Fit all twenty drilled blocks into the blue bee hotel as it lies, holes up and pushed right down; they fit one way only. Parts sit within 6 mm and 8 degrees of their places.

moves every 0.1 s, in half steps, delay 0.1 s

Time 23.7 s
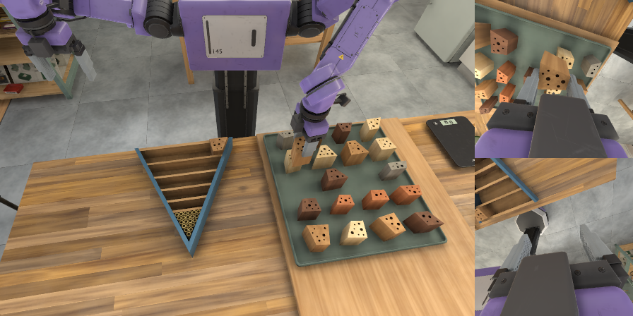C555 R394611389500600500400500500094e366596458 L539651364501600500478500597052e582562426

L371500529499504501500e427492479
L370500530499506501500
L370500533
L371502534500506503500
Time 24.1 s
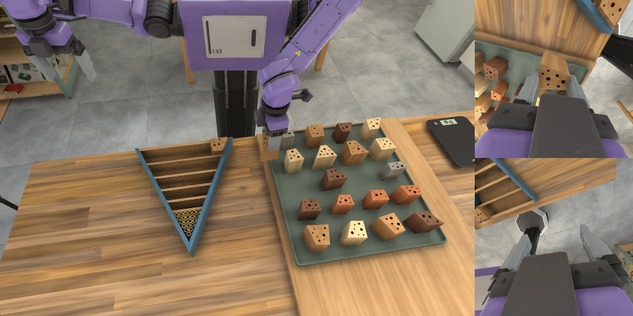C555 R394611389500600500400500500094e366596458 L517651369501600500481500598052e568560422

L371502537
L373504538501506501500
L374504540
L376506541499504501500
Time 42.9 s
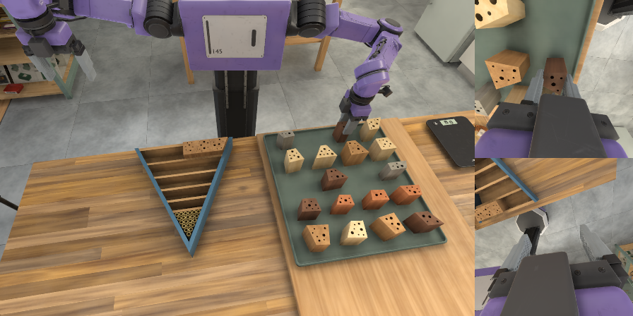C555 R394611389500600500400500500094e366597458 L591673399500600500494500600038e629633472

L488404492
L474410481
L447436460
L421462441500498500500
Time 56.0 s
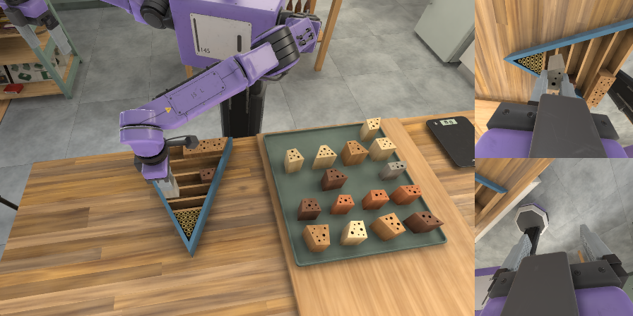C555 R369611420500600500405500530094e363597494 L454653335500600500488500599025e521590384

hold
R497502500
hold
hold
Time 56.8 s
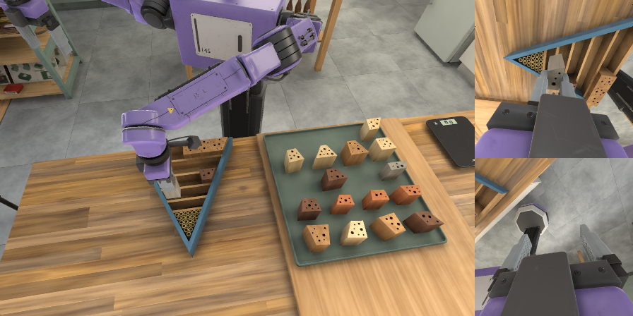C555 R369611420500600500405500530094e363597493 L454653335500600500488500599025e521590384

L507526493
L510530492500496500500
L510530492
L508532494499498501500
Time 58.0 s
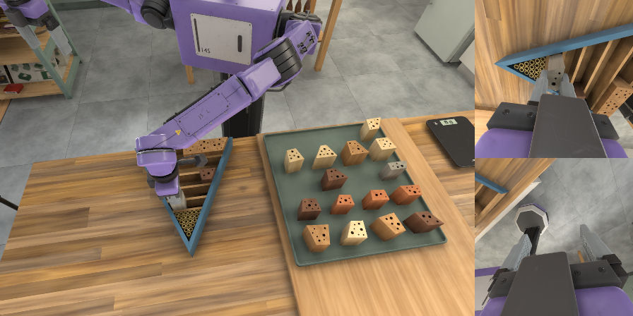C555 R369611420500600500405500530094e363597493 L456669333500600500486500599025e522596382

L496536499
L496538499
L499534499
L500530500
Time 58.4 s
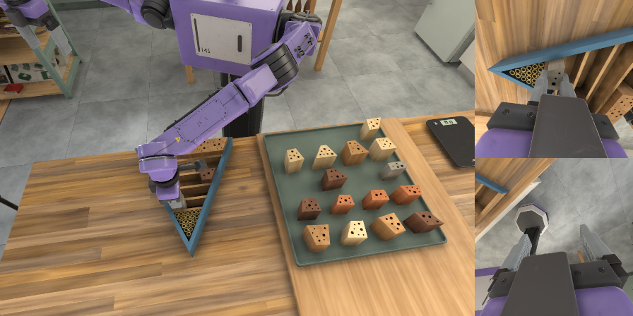C555 R369611420500600500405500530094e363597493 L455676332500600500486500599025e520600381

L500524500
L500516500
hold
hold
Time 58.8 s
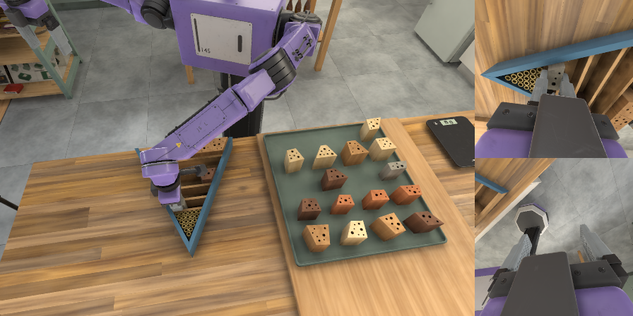C555 R369611420500600500405500530094e363597493 L455680332500600500486500599025e520602381

L500502500500500500510
L500502500500500500507
hold
hold
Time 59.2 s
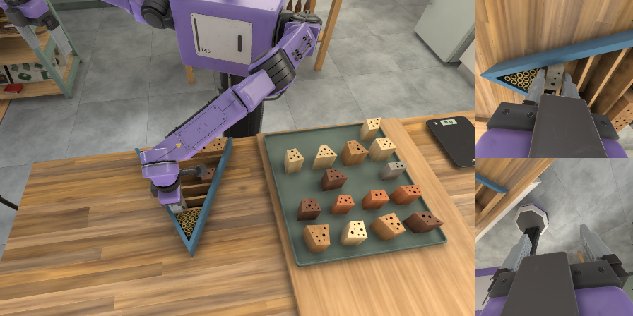C555 R369611420500600500405500530094e363597493 L455680332500600500486500599032e520602381

L501496501
L501480501
L503458500e513484498
L515432498e528464499
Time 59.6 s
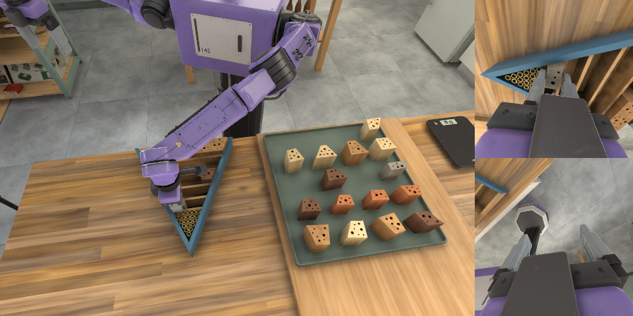C555 R369611420500600500405500530094e363597493 L455677333500600500486500599032e520600381

L535420500500500500507
L569430501
L601452502
L623476504
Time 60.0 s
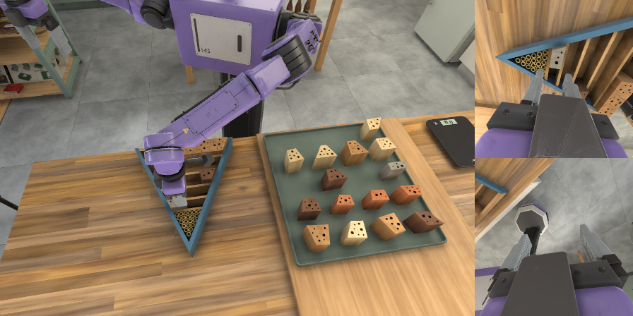C555 R369611420500600500405500530094e363597493 L465665332499600499486501599039e532590380

L633490505503498500500e620458499
L635496507e621468504
L635498509e619476511
L634498511e617482517
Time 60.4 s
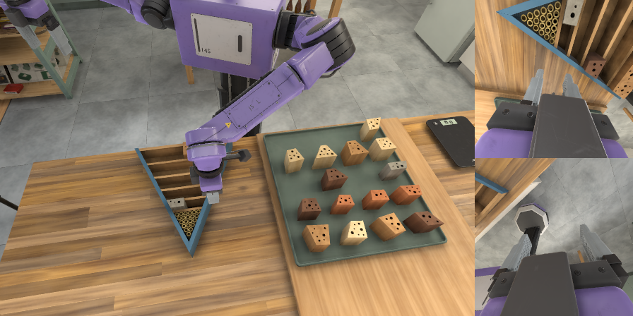C555 R369611420500600500405500530094e363597493 L485664333499600500485500599039e548584380

L635498512e616488524
L635498512e613494530
L635500515e611500536
L635500518e610506543
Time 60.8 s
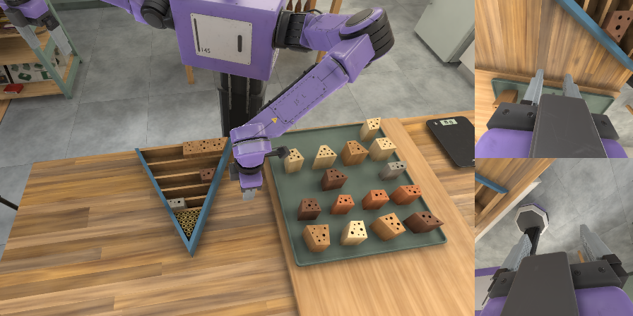C555 R369611420500600500405500530094e363597493 L508663335499600500485500599039e568581384

L635500518e607514549
L634500519e604522555
L635502521e603530559
L634502522e599540563
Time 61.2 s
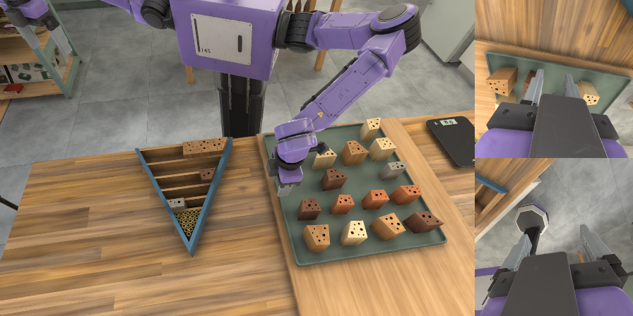C555 R369611420500600500405500530094e363597493 L534663338499600500485500599039e592585395

L634504525e597552569
L633504526e591568572
L632504528e588598575
L630504529e580636576
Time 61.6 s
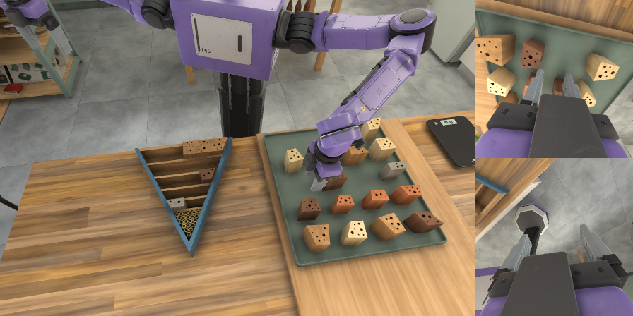C555 R369611420500600500405500530094e363597493 L557663342498600499485500599039e609596408

L629506531
L629508531e540652572
L630508532501498496500e523624573
L635508536
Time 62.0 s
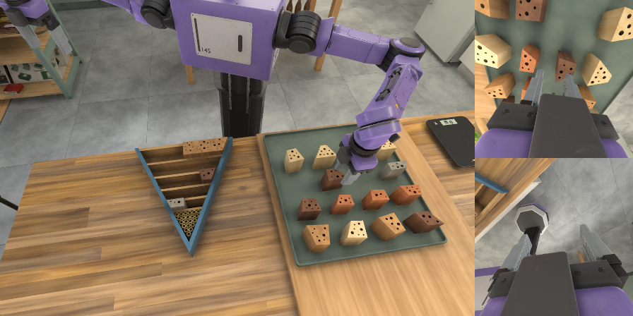C555 R369611420500600500405500530094e363597494 L579664348498600499485500599039e618623421

L635504536
L633506538
L632506539e501542555
L631508541
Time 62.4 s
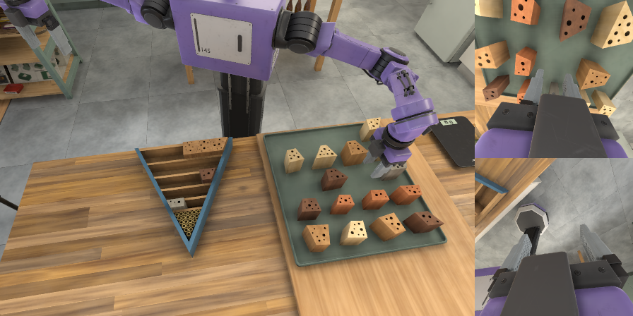C555 R369611420500600500405500530094e363597493 L602664354499600499484501599039e619635432

L625510541
L599516534e500514535
L570520524e501508525
L537518512
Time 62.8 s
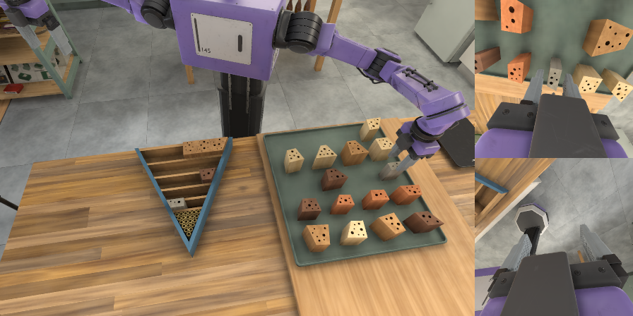C555 R369611420500600500405500530094e363597493 L620667360499600500484500599039e619639439

hold
L504502501
hold
hold
L500508500
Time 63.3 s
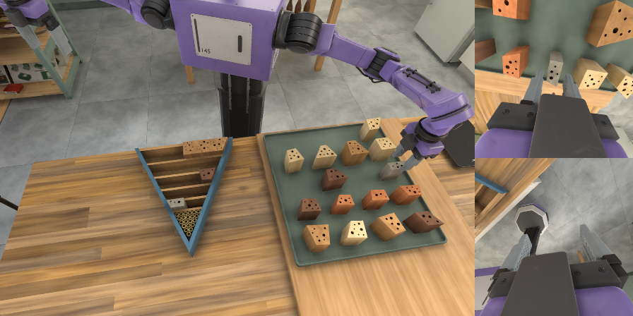C555 R369611420500600500405500530094e363597493 L622668360500600500484500599039e619639440

L500518500
L500528500
L500532503
L500530503
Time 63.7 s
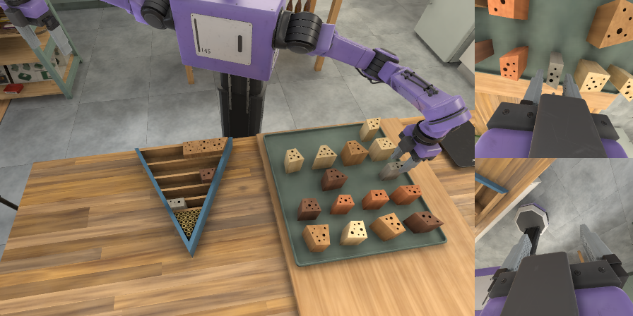C555 R369611420500600500405500530094e363597493 L622672360500600500484500599039e618641440

L499524501
L500516500
L500510500
hold
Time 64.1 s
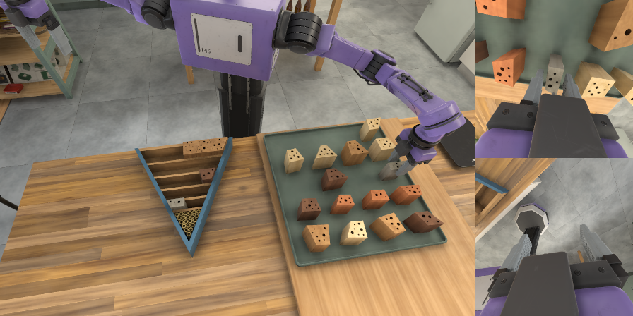C555 R369611420500600500405500530094e363597493 L622675360500600500484500599039e617643441

L500502500500500500461
hold
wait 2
L500496500
L500480500
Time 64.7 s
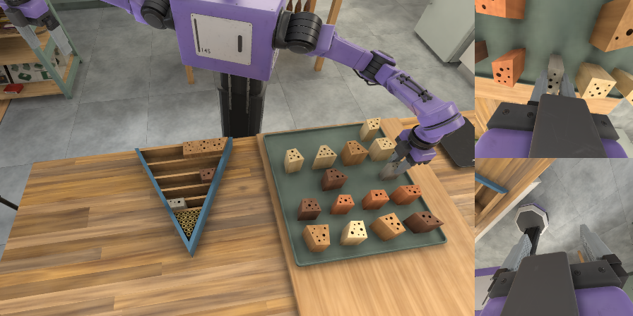C555 R369611420500600500405500530094e363597493 L622675360500600500484500599025e617643441

L500456500
L500426500
L497406500
L483402495
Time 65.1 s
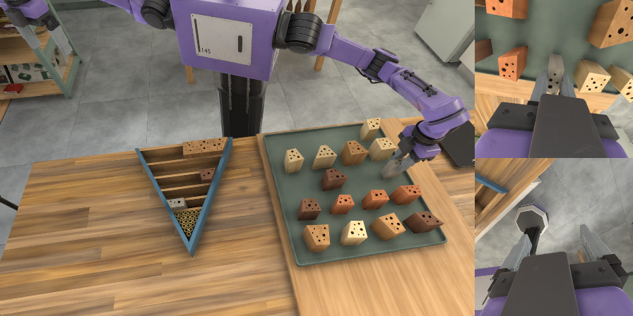C555 R369611420500600500405500530094e363597493 L622667360500600500484500599025e619637440

L461412486
L427438474
L398466464
L379486457
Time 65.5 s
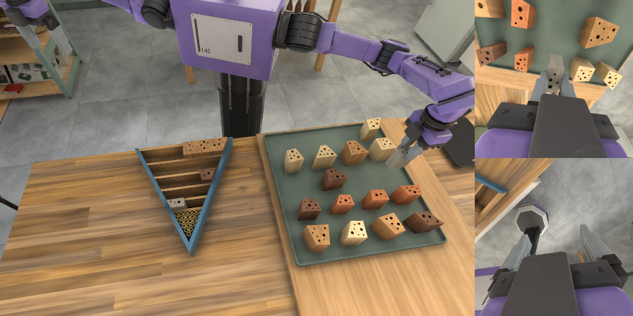C555 R369611420500600500405500530094e363597493 L614653358500600500484500599025e621627434

L372492456
L368496458
L368496461
L367496462
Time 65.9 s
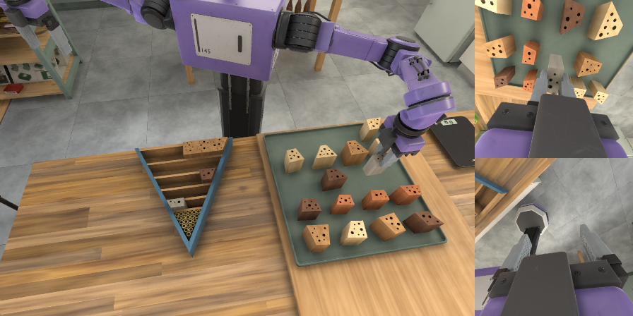C555 R369611420500600500405500530094e363597493 L592652350501600501484499599025e619619424

L368496464
L367498465
L367498468
L366498469
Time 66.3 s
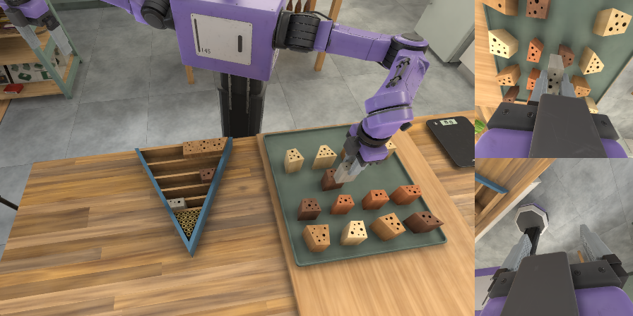C555 R369611420499600500405500530094e363597493 L572651345501600501484499599025e615612414

L366498472
L364498474
L364498477499502501500
L364498477
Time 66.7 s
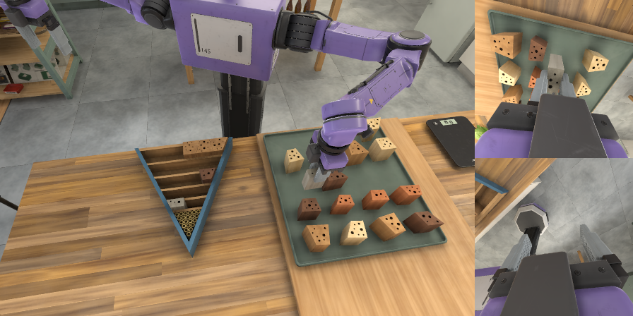C555 R369611420499600500405500530094e363597493 L545651339501600501484499599025e602600397

L365500479
L365502482e407470439
L362500485e401476445
L362500488e397484450
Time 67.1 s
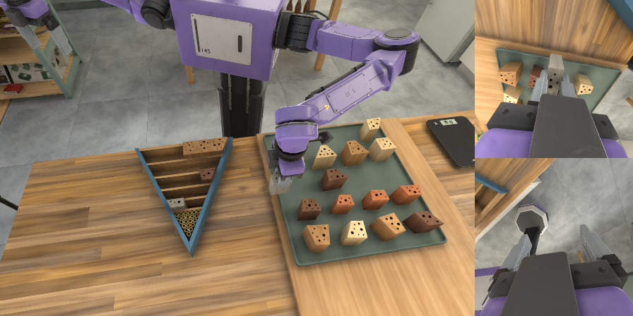C555 R369611420500600500405500530094e363597493 L522651336501600501485499599025e585593386

L364502489e390486457
L362502491e389492464
L362502494e383492471
L363502496e380500477
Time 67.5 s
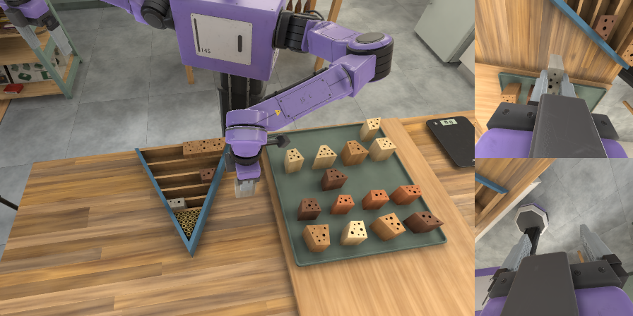C555 R369611420499600500405500530094e363597493 L498652334501600501485499599025e565591379

L364504498e376506484
L374510499e385514493
L390518499e397520498
L422530499
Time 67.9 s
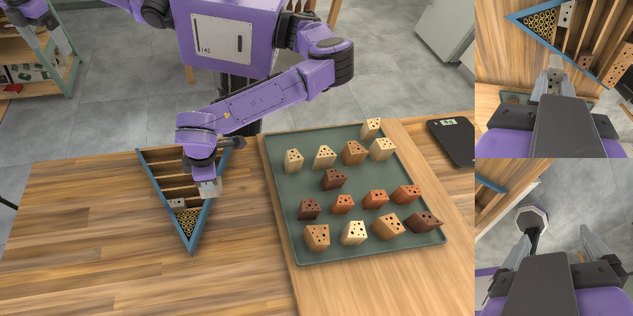C555 R369611420500600500405500530094e363597493 L475653334501600501485499599025e544593377

L455534499
L481526497
hold
hold
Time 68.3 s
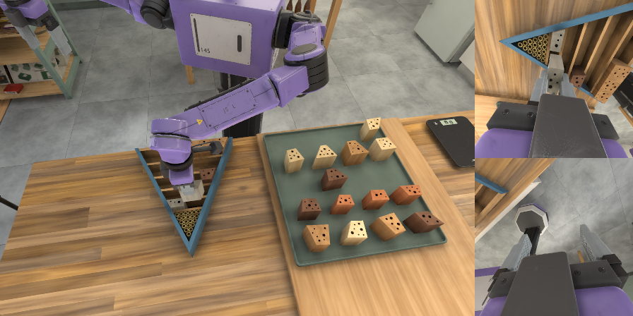C555 R369611420500600500405500530094e363597493 L466658334500600501485499599025e538596377

hold
hold
L501506499
L503514500
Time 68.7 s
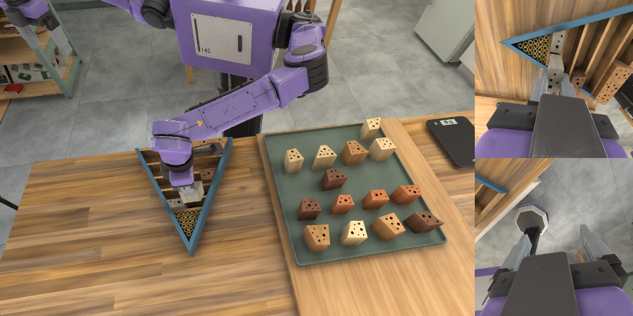C555 R369611420500600500405500530094e363597493 L466659334500600500485500599025e538596377

L503520500
L503522500499500501500
L501522499
L500522500
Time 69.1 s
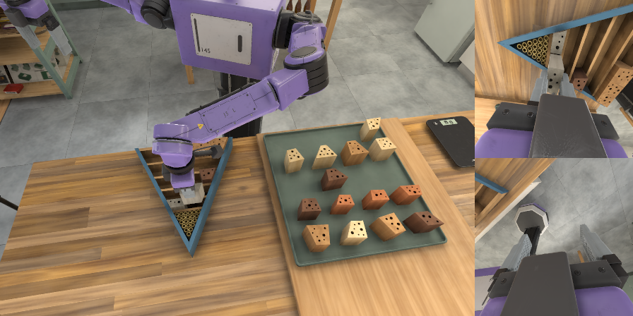C555 R369611420500600500405500530094e363597493 L467662334500600500485500599025e539598376

L499522501
L501522501
L501520501
L500520500
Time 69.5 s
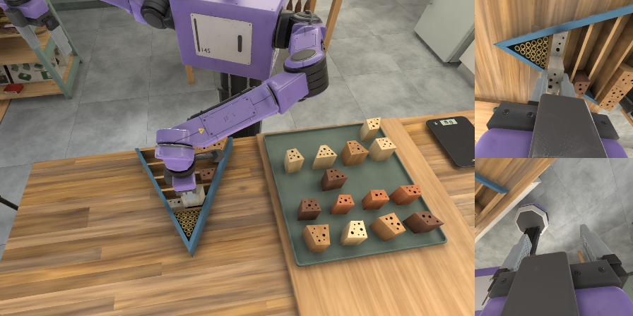C555 R369611420500600500405500530094e363597493 L467666334500600500485500599025e539599376

L500524500
L500530500
L500534500
L500536500e498522496
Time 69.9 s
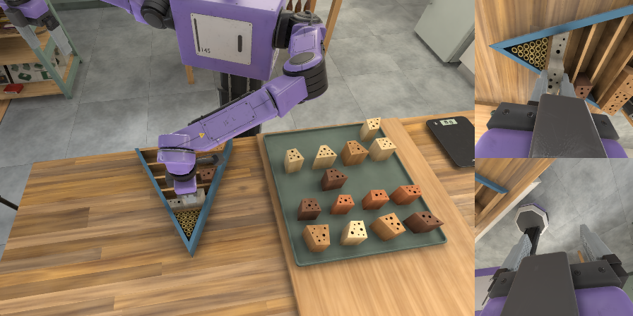C555 R369611420500600500405500530094e363597493 L466671334499600500485500599025e538601375

L500536500e498522496
L501534501e497522494
L501530501
L501524501
